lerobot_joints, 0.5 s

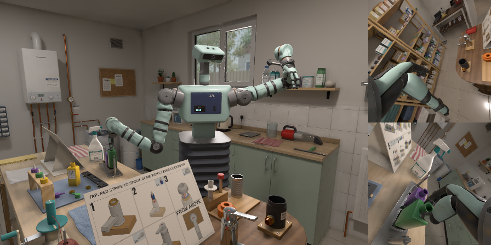R joints 13 7 91 118 -3 -133 104, -32 -596 173, -3 -3 -100, -97 -24 3, 17, tips 13 23 104, 19 52 106, 3 52 105. L joints -7 104 50 118 137 -108 72, 318 366 561, 0 0 -100, -100 0 0, 81, tips 13 10 103, 18 -89 104, 3 -90 105. Torso joints 454. Base. Camera 1360 -246 571, -98 9 -17, 9 100 -1
{"right_j1.pos": 12.5, "right_j2.pos": 7.3, "right_j3.pos": 90.8, "right_j4.pos": 117.6, "right_j5.pos": -3.3, "right_j6.pos": -132.5, "right_j7.pos": 103.7, "right_grip.pos": 21, "right_thumb_x.pos": 12.6, "right_thumb_y.pos": 23.1, "right_thumb_z.pos": 104.2, "right_index_x.pos": 18.6, "right_index_y.pos": 52.3, "right_index_z.pos": 105.9, "right_middle_x.pos": 3.3, "right_middle_y.pos": 52.4, "right_middle_z.pos": 105.5, "left_j1.pos": -7.1, "left_j2.pos": 103.8, "left_j3.pos": 50.3, "left_j4.pos": 118.4, "left_j5.pos": 137.2, "left_j6.pos": -108.5, "left_j7.pos": 71.8, "left_grip.pos": 100, "left_thumb_x.pos": 12.7, "left_thumb_y.pos": 10.3, "left_thumb_z.pos": 103.3, "left_index_x.pos": 17.8, "left_index_y.pos": -89.0, "left_index_z.pos": 104.3, "left_middle_x.pos": 3.4, "left_middle_y.pos": -89.5, "left_middle_z.pos": 105.2, "t1.pos": 454.5, "forward.pos": 0.0, "left.pos": 0.0, "turn_left.pos": 0.0}

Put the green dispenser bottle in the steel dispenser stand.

{"right_j1.pos": 11.8, "right_j2.pos": 6.2, "right_j3.pos": 90.6, "right_j4.pos": 116.2, "right_j5.pos": -3.5, "right_j6.pos": -130.4, "right_j7.pos": 104.5, "right_grip.pos": 2, "right_thumb_x.pos": 14.6, "right_thumb_y.pos": 34.1, "right_thumb_z.pos": 101.2, "right_index_x.pos": 17.7, "right_index_y.pos": 43.9, "right_index_z.pos": 103.4, "right_middle_x.pos": 3.5, "right_middle_y.pos": 48.9, "right_middle_z.pos": 104.2, "left_j1.pos": -7.1, "left_j2.pos": 103.8, "left_j3.pos": 50.3, "left_j4.pos": 118.4, "left_j5.pos": 137.2, "left_j6.pos": -108.5, "left_j7.pos": 71.8, "left_grip.pos": 100, "left_thumb_x.pos": 12.7, "left_thumb_y.pos": 10.3, "left_thumb_z.pos": 103.3, "left_index_x.pos": 17.8, "left_index_y.pos": -89.0, "left_index_z.pos": 104.3, "left_middle_x.pos": 3.4, "left_middle_y.pos": -89.5, "left_middle_z.pos": 105.2, "t1.pos": 454.5, "forward.pos": 0.0, "left.pos": 0.0, "turn_left.pos": 0.0}
